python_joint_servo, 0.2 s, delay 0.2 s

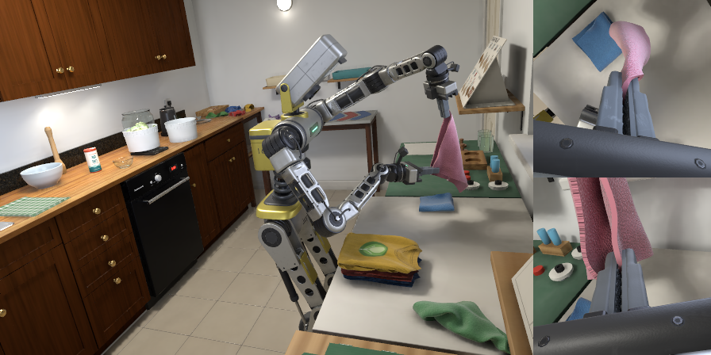R joints 31 14 -57 106 -24 -44 54, 523 63 994, 88 46 -11, 46 -89 1, 3. L joints 116 5 -96 49 95 -107 77, 558 91 1191, 16 25 -96, 60 -80 -10, 3. Torso joints 431. Base. Camera 519 -1425 1501, -38 87 -31, 92 36 -14
right.servo_j([0.537, 0.242, -1.002, 1.847, -0.422, -0.773, 0.949])
right.gripper.move(0.003)
left.servo_j([2.026, 0.083, -1.673, 0.861, 1.657, -1.872, 1.351])
left.gripper.move(0.003)
torso.move(0.431)
base.move(0.000, 0.000, 0.000)

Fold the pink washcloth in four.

right.servo_j([0.545, 0.257, -1.004, 1.860, -0.393, -0.776, 0.942])
right.gripper.move(0.000)
left.servo_j([2.027, 0.092, -1.670, 0.878, 1.657, -1.871, 1.350])
left.gripper.move(0.000)
